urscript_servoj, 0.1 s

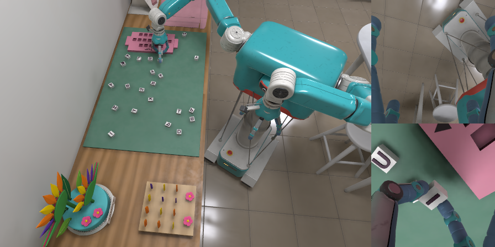R joints 85 143 -104 112 -75 72 35, 162 -644 57, 1 1 -100, -60 80 0, 18, tips 0 -16 123, 90 0 113, 0 16 123, -90 0 114. L joints 124 37 -78 83 -58 97 -16, 417 34 271, 0 0 -100, 0 -100 0, 126, tips 0 73 123, 73 0 123, 0 -73 123, -73 0 123. Torso joints 338. Base. Camera 929 49 983, -42 -28 -86, -58 82 2
servoj([1.4759, 2.4908, -1.8090, 1.9594, -1.3075, 1.2641, 0.6160]) # right
rq_move(219) # right
set_thumb([0.000, -0.016, 0.123]) # right
set_index([0.090, 0.000, 0.113]) # right
set_middle([0.000, 0.016, 0.123]) # right
set_ring([-0.090, 0.000, 0.114]) # right
servoj([2.1586, 0.6542, -1.3635, 1.4506, -1.0061, 1.6953, -0.2754]) # left
rq_move(0) # left
set_thumb([0.000, 0.073, 0.123]) # left
set_index([0.073, 0.000, 0.123]) # left
set_middle([0.000, -0.073, 0.123]) # left
set_ring([-0.073, 0.000, 0.123]) # left
set_torso([0.338])
set_base([0.000, 0.000, 0.0000])

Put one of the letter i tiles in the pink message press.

servoj([1.4797, 2.5294, -1.8684, 1.7864, -1.2689, 1.2740, 0.4166]) # right
rq_move(249) # right
set_thumb([0.000, -0.014, 0.122]) # right
set_middle([0.000, 0.012, 0.121]) # right
set_ring([-0.089, 0.000, 0.114]) # right
servoj([2.1609, 0.6541, -1.3627, 1.4483, -1.0051, 1.6979, -0.2759]) # left
set_torso([0.337])
set_base([0.000, 0.000, 0.0001])
